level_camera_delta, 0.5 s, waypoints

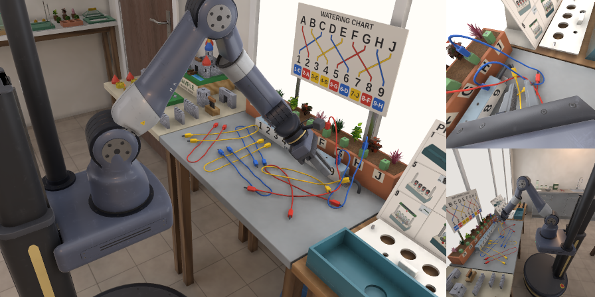R 304 627 904, 68 71 -20, -28 0 -96, 19. Base. Camera 1532, 1 53 85, 100 -1 0

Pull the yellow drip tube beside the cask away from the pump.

R540528502491504462500 B500500500
